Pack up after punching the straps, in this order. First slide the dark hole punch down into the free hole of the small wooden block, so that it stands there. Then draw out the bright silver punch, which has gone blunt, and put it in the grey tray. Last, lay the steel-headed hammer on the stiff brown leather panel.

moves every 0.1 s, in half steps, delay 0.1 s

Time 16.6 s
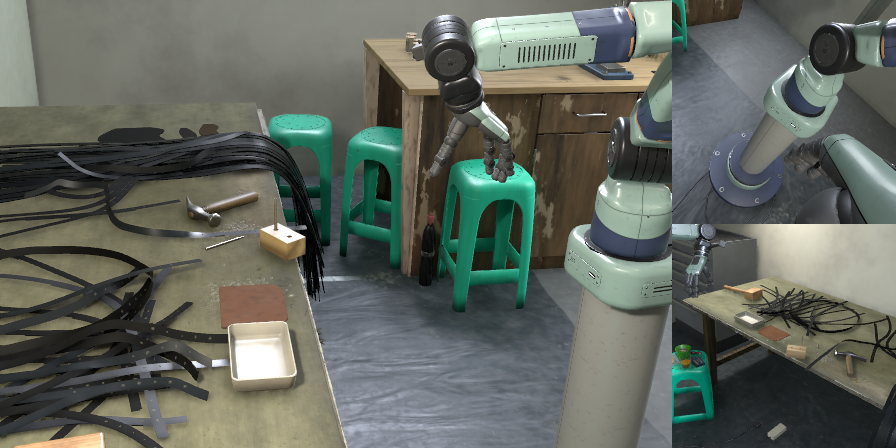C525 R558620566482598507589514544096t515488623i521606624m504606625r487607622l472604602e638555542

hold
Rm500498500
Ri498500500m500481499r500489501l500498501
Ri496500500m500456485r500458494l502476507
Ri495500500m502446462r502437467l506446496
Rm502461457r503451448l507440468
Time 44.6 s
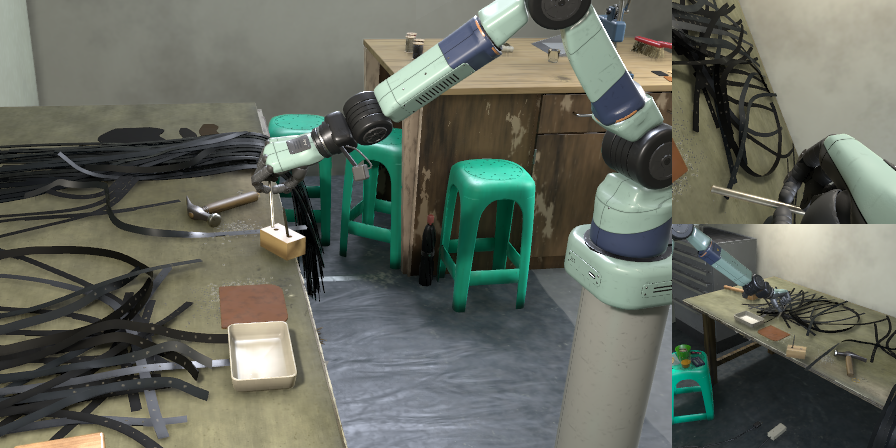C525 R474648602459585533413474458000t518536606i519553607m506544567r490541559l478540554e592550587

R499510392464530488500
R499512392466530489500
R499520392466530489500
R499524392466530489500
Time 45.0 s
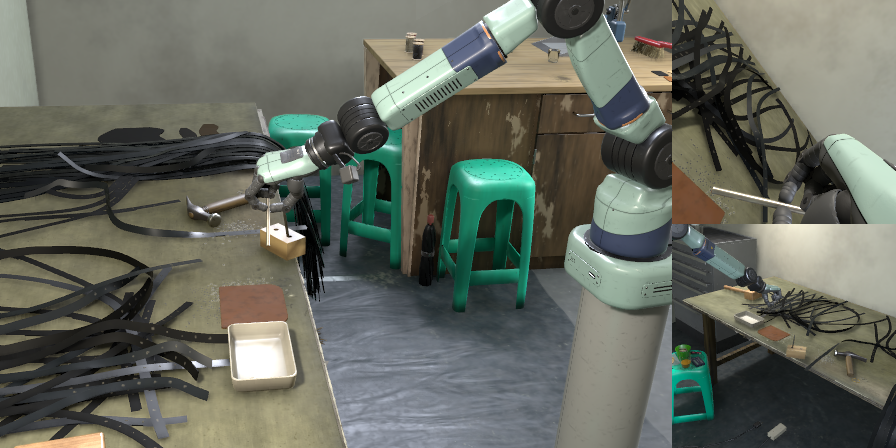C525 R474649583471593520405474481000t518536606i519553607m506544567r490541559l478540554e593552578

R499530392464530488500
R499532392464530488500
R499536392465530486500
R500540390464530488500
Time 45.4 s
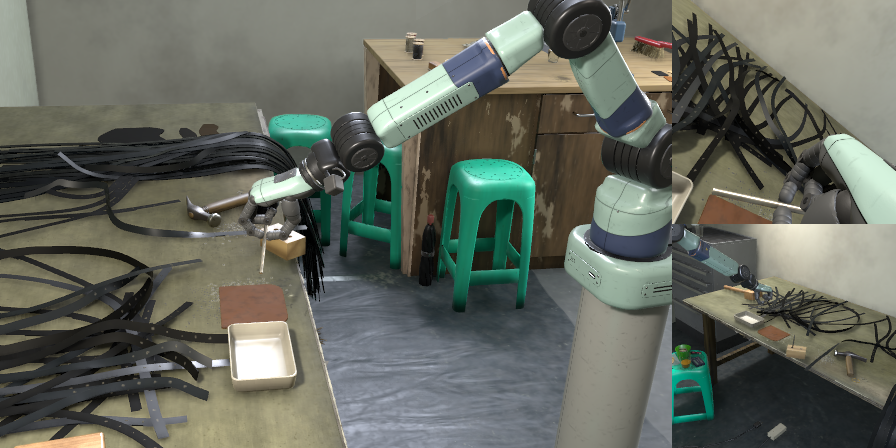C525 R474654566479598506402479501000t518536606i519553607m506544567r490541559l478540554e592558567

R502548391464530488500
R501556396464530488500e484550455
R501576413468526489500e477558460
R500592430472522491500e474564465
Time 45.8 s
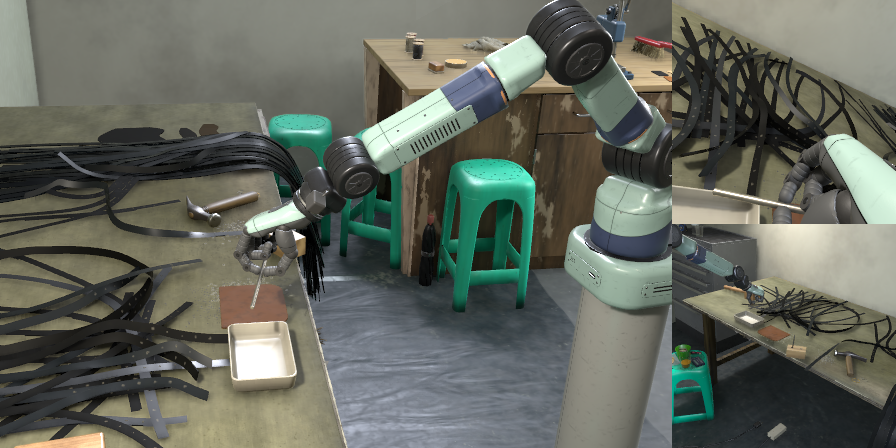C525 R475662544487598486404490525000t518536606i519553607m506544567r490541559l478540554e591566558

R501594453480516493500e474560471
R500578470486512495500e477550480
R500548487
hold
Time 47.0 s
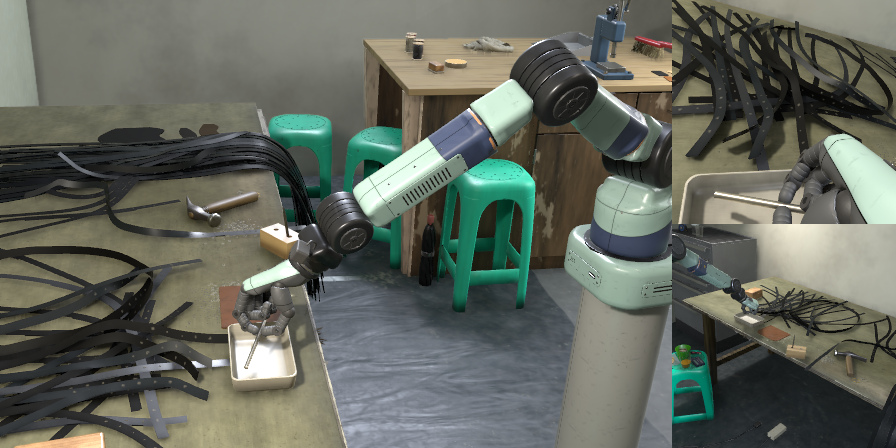C525 R475682532489596473407500537000t518536606i519553608m506544568r490541560l479540555e585580551

R502540487
R504538495
R502532501
R500530503
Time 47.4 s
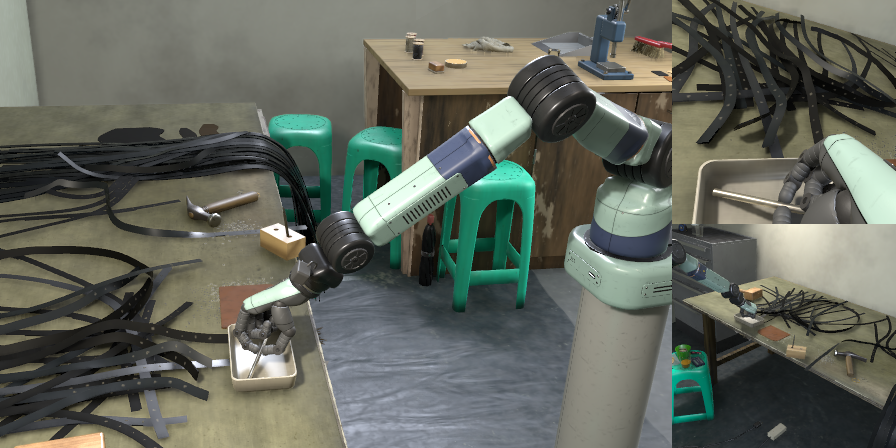C525 R476689529489596473407500537000t518536606i519553608m506544568r490541560l479540555e585585549

hold
R500508500
hold
hold
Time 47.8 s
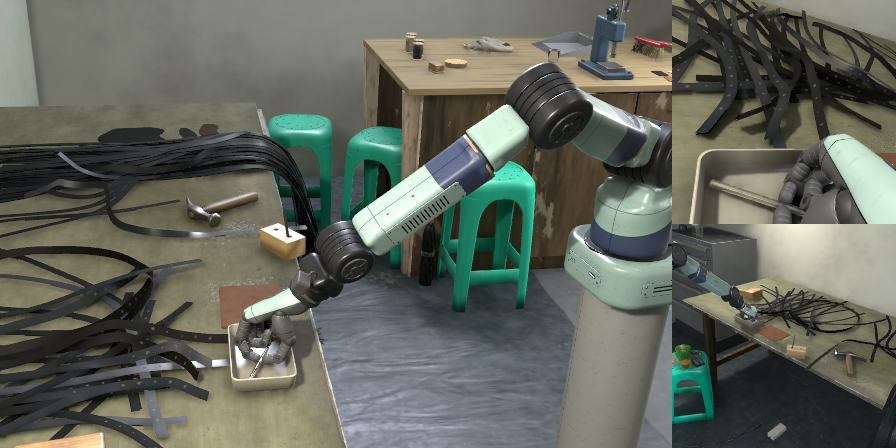C525 R476693530489596473407500537000t518536606i519553608m506544568r490541560l479540555e584587548

hold
R500498500t499500500i500499500
Rt500498500i500502500
Rt500495500i499505500
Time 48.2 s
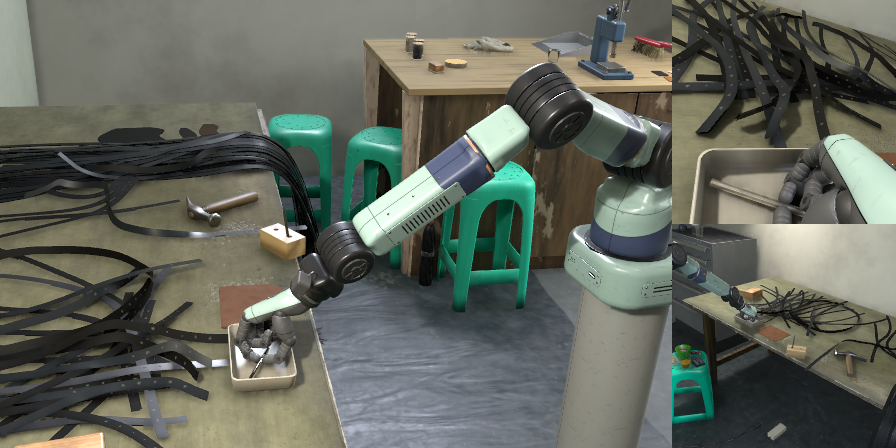C525 R476693529489596473407500537000t517535607i519554608m506544568r490541560l479540555e584587548

Rt500494501i499508499m500500502r500500501l500500501
Rt500498500m500499503r500500502l500500502
Rt500501500m500499504
Rr500500502l500500502
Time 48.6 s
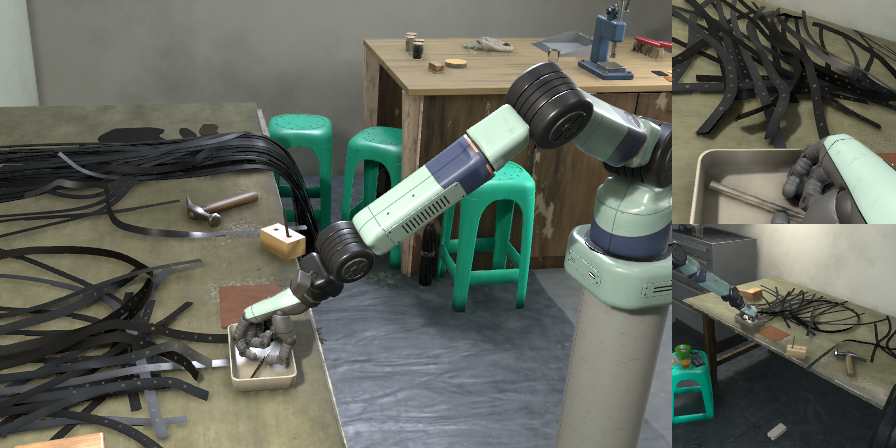C525 R476692530489596473407500537006t517531607i518561607m506543570r490541562l479540556e584587548

R499498502t500496500i499505500m500500502r499500502
R498478509t500494501m500501502l500500502
R494452521499502502500t500496500r500500502
R492418534491504506500l500499501
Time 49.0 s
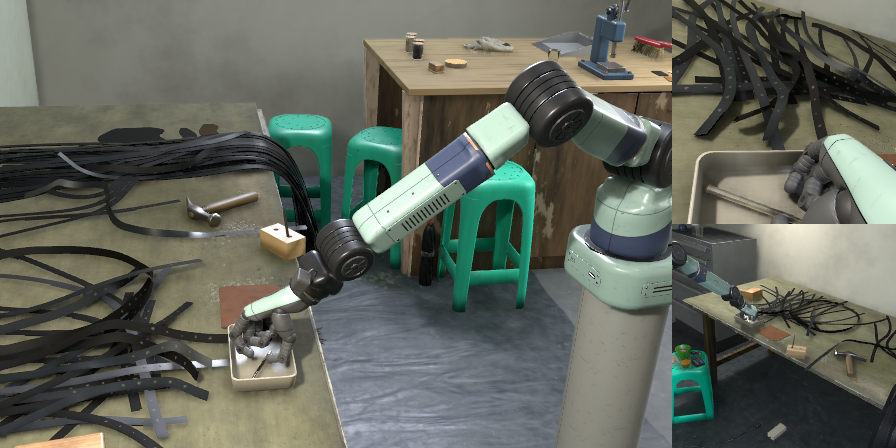C525 R476691530489596473407500537012t517528607i517566607m506543573r490541564l478540558e584586548

R489398544483504512500m500500501r500499501
R490386553474506518500r500499501
R490386560472508521500l501500501
R485396576472510521500
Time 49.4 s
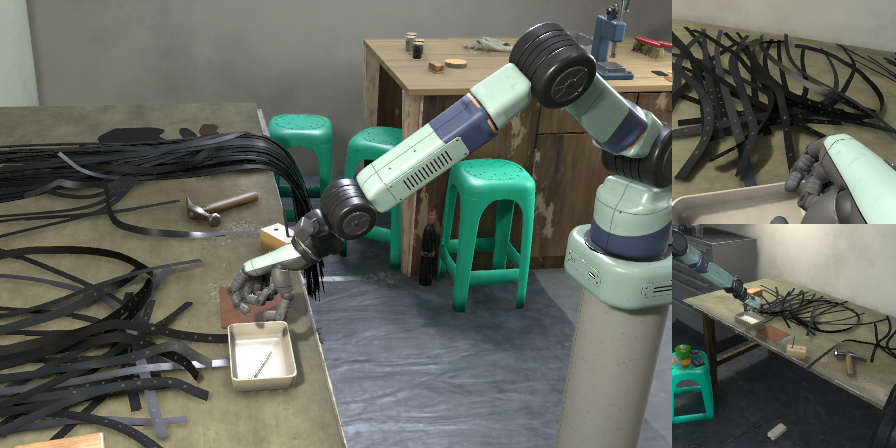C525 R473673538481591463409497540013t517527607i517567608m506543574r490540566l478539559e585573557

R479414592477510520500
R472436610484512515500
R469456617490512513500
R468472626496510509500
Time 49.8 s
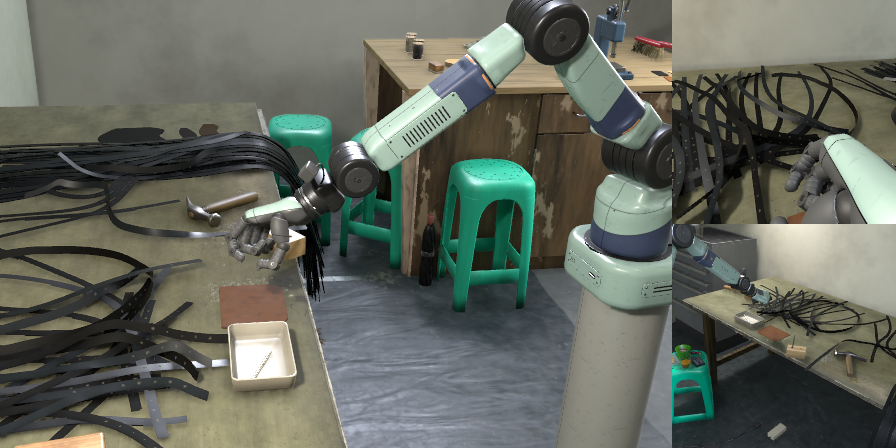C525 R469658553469583454412493547013t517527607i517567608m506543574r490540566l479539560e586561573

R466484627498510509500
R465492629501510506500
R466496627504510505500
R466498627505510504500
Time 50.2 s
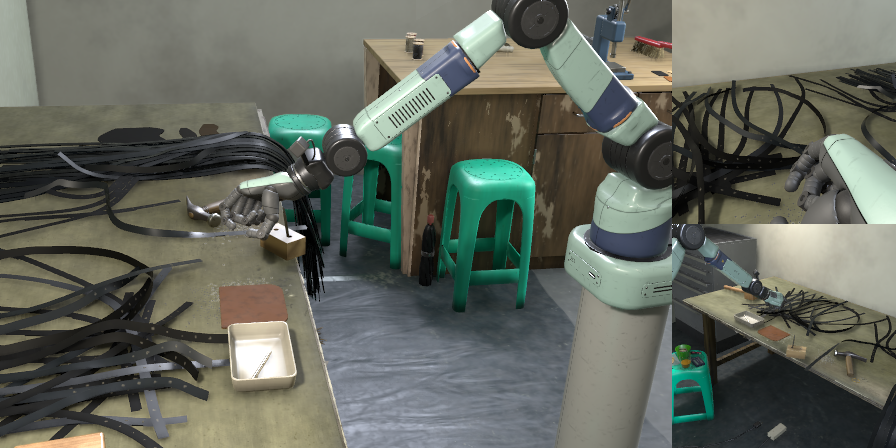C525 R463655576462581455416489552013t517527607i517567608m506543574r490540566l479539560e582558588

R466500627505510504500
R466500627504510505500
R465502629504510505500
R465502629504512505500
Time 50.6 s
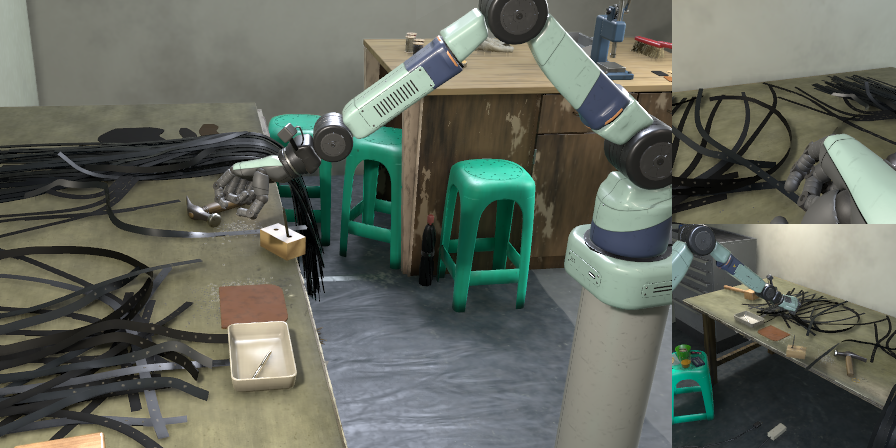C525 R457655598457581460419486557013t517527607i517567608m506543574r490540566l479539560e578560601

R465500629505512504500
R466500627505510504500
R466500627505510504500
R466502627504510505500
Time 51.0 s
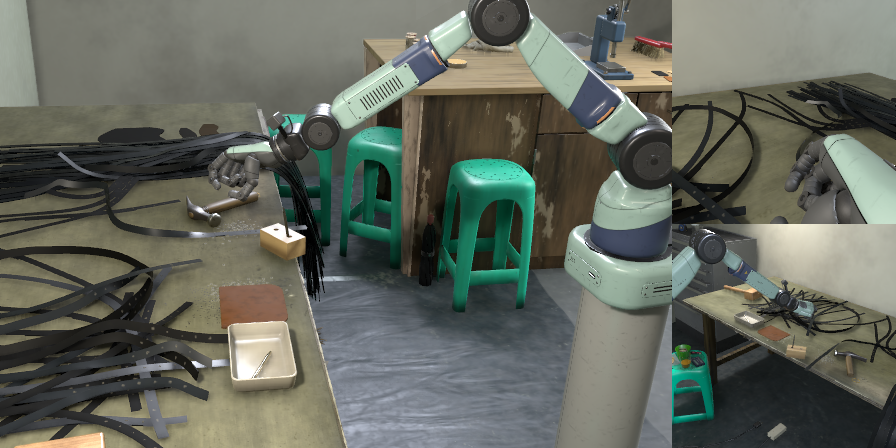C525 R451655618453581464423483561013t517527607i517567608m506543574r490540566l479539560e575564614

R465502626505510504500
R465508629505510504500
R465512626504510501500
R466524625507512498500
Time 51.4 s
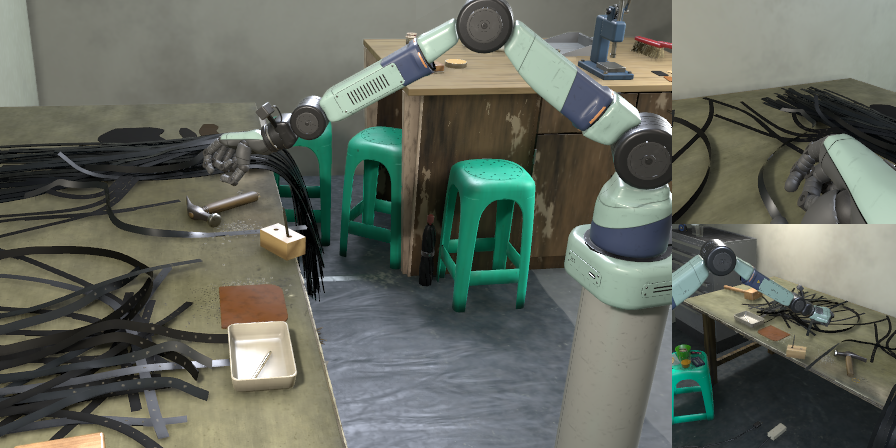C525 R444656643450581470427479566013t517527607i517567608m506543574r490540566l479539560e572571626

R467534620509512494500
R468552612511512488500
R470568603512510484500e464598525
R472584587513510480500e460612517
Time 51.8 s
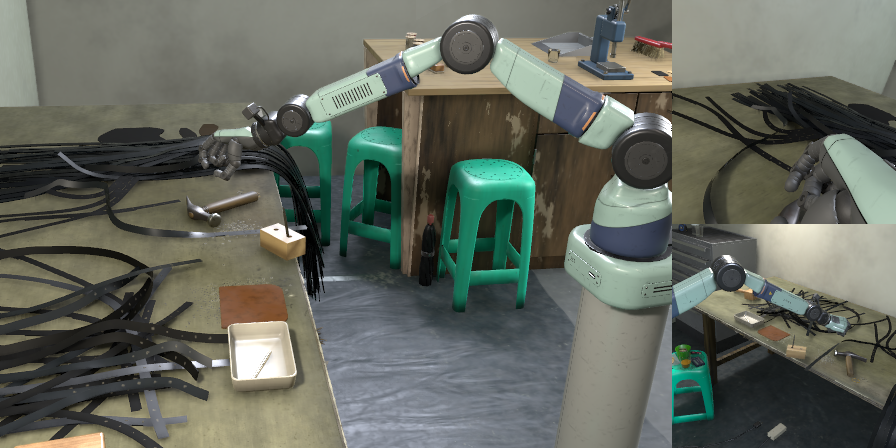C525 R438663664452585477431479569013t517527607i517567608m506543574r490540566l479539560e567582635

R477594578514510478500
R481586558512508481500
R485568544507504488500
R492540527
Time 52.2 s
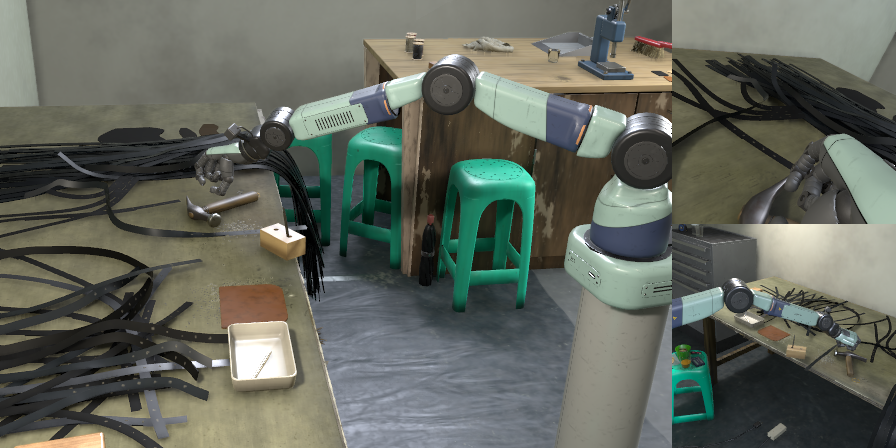C525 R434678677462591486432482571013t517527607i517567608m506543574r490540566l479539560e561603637

R496520515
hold
hold
hold
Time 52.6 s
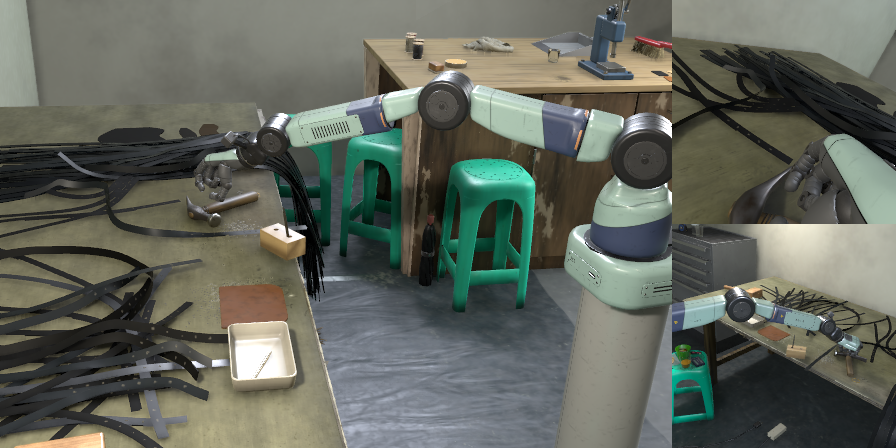C525 R434682680463592487432483571013t517527607i517567608m506543574r490540566l479539560e560611639

R500516500t499495500i499505500
R500530500t499493501i499507500
R502542501t499494500
R500538500
R500536500
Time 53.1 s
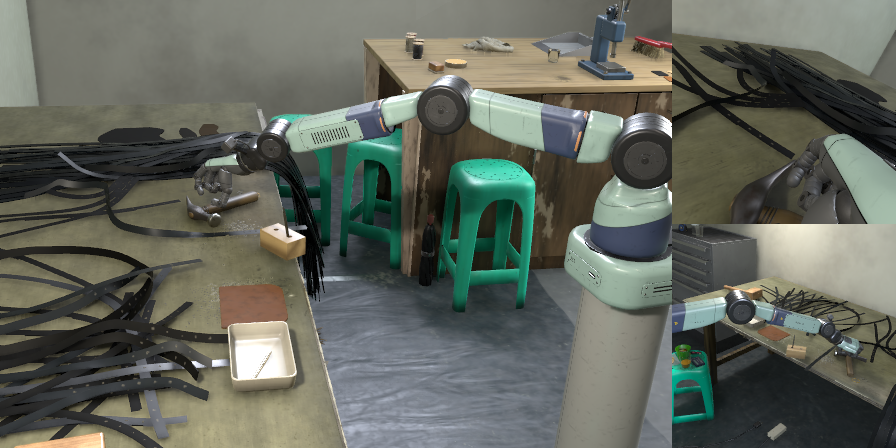C525 R434686680463592487432483571022t517521607i517573608m506543574r490540566l479539560e559614639

R500530500
R501522498
R500510500
hold
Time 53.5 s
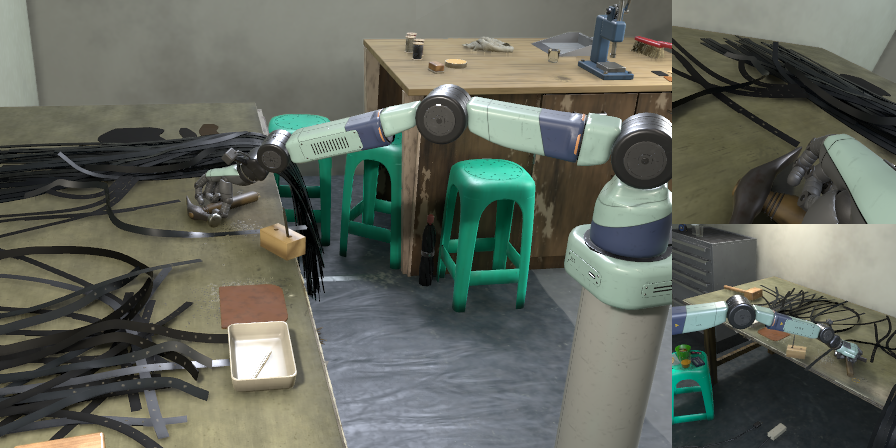C525 R434691680463592487432483571024t516520607i516574608m506543574r490540566l479539560e559618639

hold
hold
Rt501505500i501495500
hold
Ri501495500
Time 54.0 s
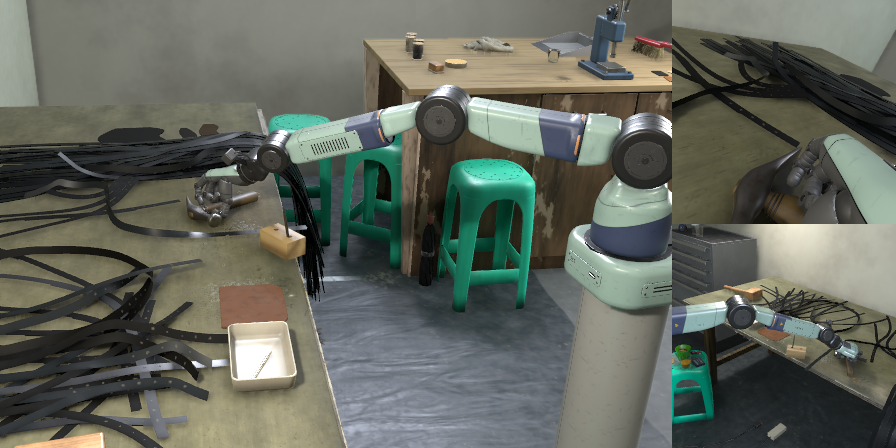C525 R434691680463592487432483571020t517523607i517571608m506543574r490540566l479539560e559618639

Rt500502500i500495500
Ri500495500
Rt500502500i500495500
Rt500497499i501495500
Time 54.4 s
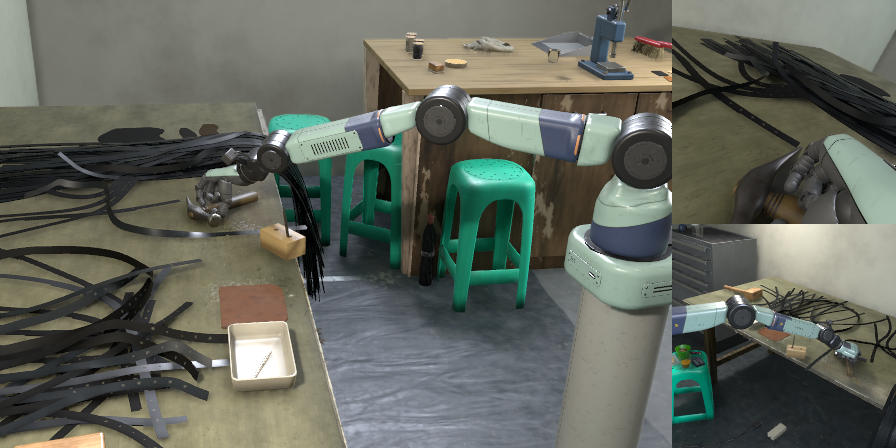C525 R434691680463592487432483571014t517525607i518565608m506543574r490540566l479539560e559618639

Ri501495500
Rt500505498i501496498l500500499
Rt501517495i502488493m500500498r500500497l500500498
Rt502526489i504481486m500500497l500500497
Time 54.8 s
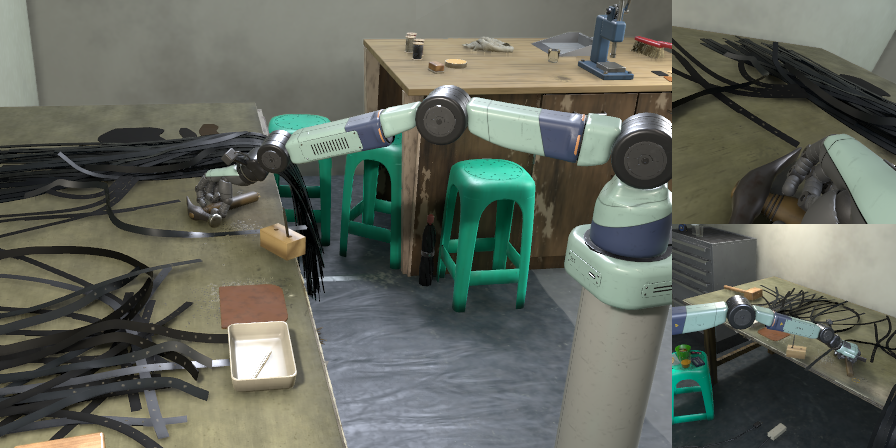C525 R434691680463592487432483571014t517524606i518562608m506544574r490540566l479539559e559618639

Rt502526487i505477483m500500497r500500497
R502496497t503527485i506476483m500500497r500500497l501500498
R503482492m500500497r500500497l501501498
R505458484499498504500t502524487i505477485m500500497r500500497l501501498
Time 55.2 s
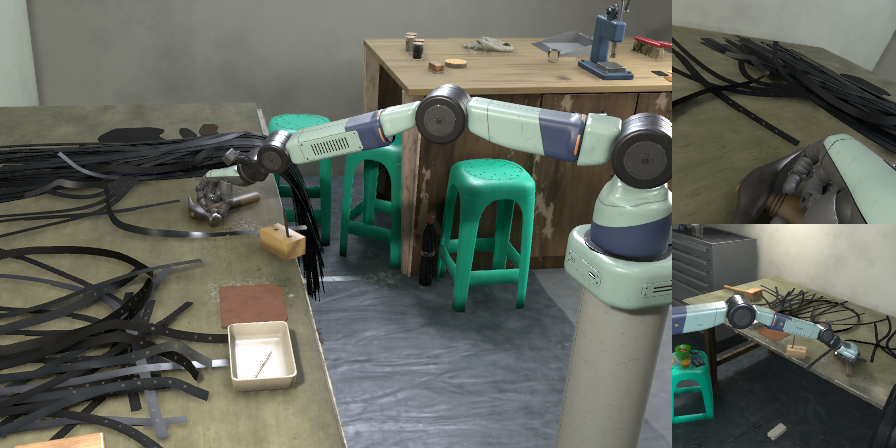C525 R434692679463592486432483571011t518527607i518563608m507544570r490540562l479540556e559618639

R507426478497496510500t501520489i504480488m500500497r500500497l500500498
R514406465494490518500t501523487i504479487m500500497r500501497l500500498
R523394450489486524500t502525484i505477484m500500497l500500498
R529406424489480524500t502526484i504476483m500500497r500501498l500501498
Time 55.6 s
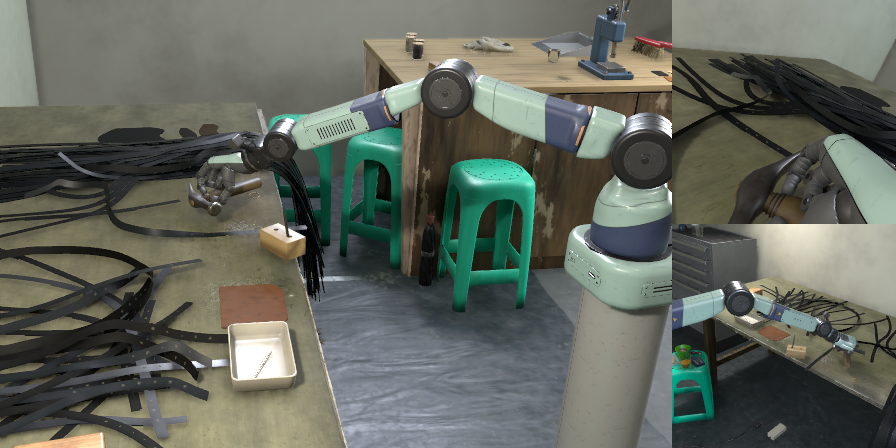C525 R436680675457589483431480569011t518528608i519562608m507544566r490541558l479540553e561605639

R533428403490478520500m500501498
R535460384493478512500r499501499l500501499
R537480375495478506500t503526483m500501499l500501499
R539490372498478503500
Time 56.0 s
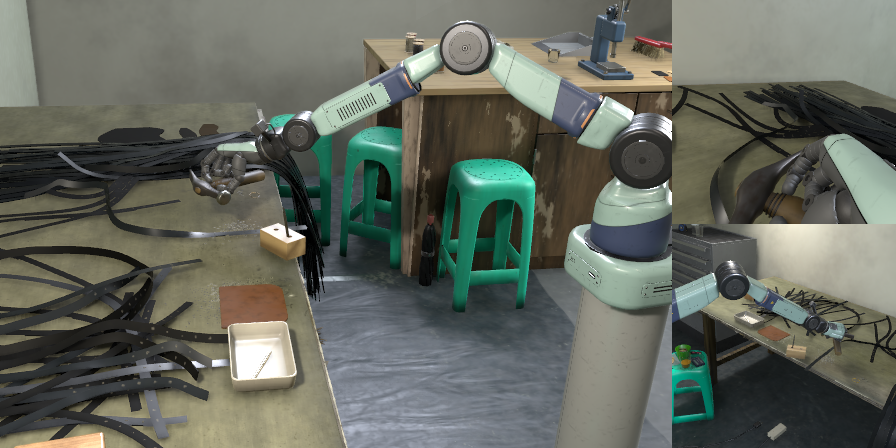C525 R441669658450582473425475562011t517528608i519562609m507545563r490542557l478541552e568586643

R541494373499478502500
R539496372500480500500
R538498373498480499500
R538498373498480499500
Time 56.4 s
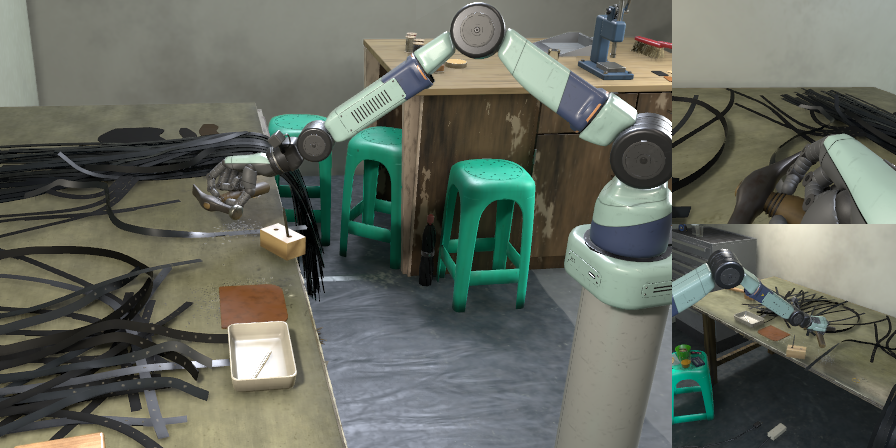C525 R448668635453582467419474552011t518528608i519563609m507545562r490542556l478542551e572577638

R540500375498480499500
R539498372500480500500
R540498375500480500500
R540498375500478500500e504476455
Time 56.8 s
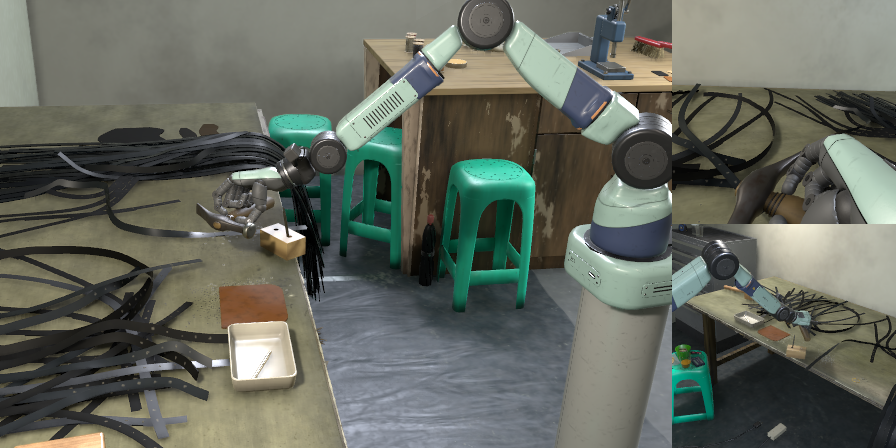C525 R455668613457582462413474542011t518528608i519563609m507545562r490542556l478542551e573572632

R540502375500478497500e501480453
R538508373502478497500e498484446
R537516375506478495500e496490439
R533532387513480490500e490498430
